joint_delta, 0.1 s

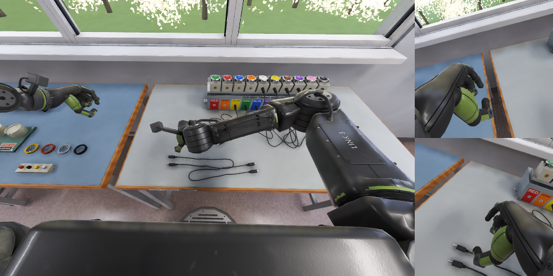R joints 81 10 -99 115 34 -76 122, 393 128 100, -1 42 -91, 100 1 0, 40, tips 15 9 116, 15 85 117, 7 43 74, -10 41 66, -21 39 59. L joints 74 93 -75 106 94 -41 30, 468 419 192, 14 -40 -91, -98 -18 -8, 12, tips 17 -28 106, 17 -67 108, 6 -44 74, -10 -40 66, -21 -39 60. Torso joints 451. Base. Head 1 56. Camera 94 5 558, 56 1 -83, 2 -100 0

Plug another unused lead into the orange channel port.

R458470473447463536494501t500500500m500500500r500500499l500500500 L501500501501499498503501t500500500i500500500m501501500r500500499l500500500 T499 B500500500
